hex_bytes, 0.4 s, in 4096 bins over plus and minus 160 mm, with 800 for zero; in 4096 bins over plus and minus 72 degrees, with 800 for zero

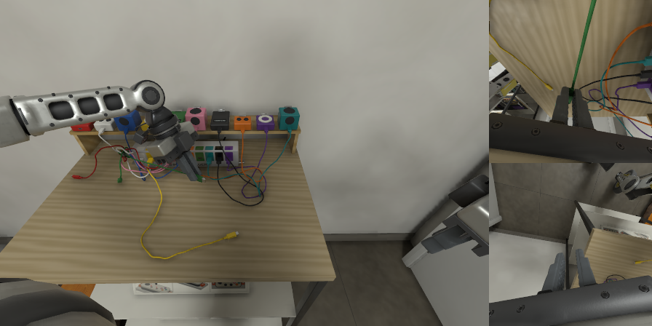R 300 311 165, -8 98 16, -90 0 -44, 19. L -128 388 387, 37 91 -19, 44 1 90, 8. Base. Head 25 42. Camera 505, 0 67 74, 100 0 0

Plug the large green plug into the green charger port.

800800800800800800D427C97B27AF809804818FFF800800800800800
